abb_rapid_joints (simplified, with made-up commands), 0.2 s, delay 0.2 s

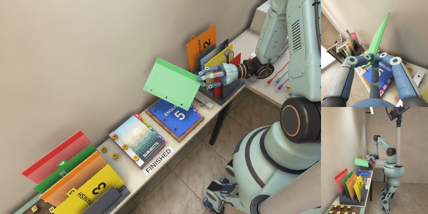R joints 44 46 134 83 87 -39, 369 -31 209, 59 80 -9, 42 -41 -81, 0, tips 0 -9 145, 6 4 145, -4 4 145. Torso joints 316. Base. Camera 59 434 803, 45 -35 -82, -68 -73 -6
MoveAbsJ [44.1,46.1,134.1,82.5,87.3,-39.4], v10, fine, tool0;
g_MoveTo 0.0;
Set_thumb [0.0,-8.6,145.4];
Set_index [5.5,4.4,144.7];
Set_middle [-4.0,4.4,144.9];
Set_torso [316.5];
Set_base [0.0,0.0,0.0];

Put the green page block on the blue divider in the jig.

MoveAbsJ [44.4,60.8,141.8,92.2,90.4,-42.6], v300, fine, tool0;
g_MoveTo 41.6;
Set_thumb [0.0,21.6,123.3];
Set_index [-27.5,-16.2,110.3];
Set_middle [28.8,-16.6,109.9];
Set_base [0.1,0.0,0.0];
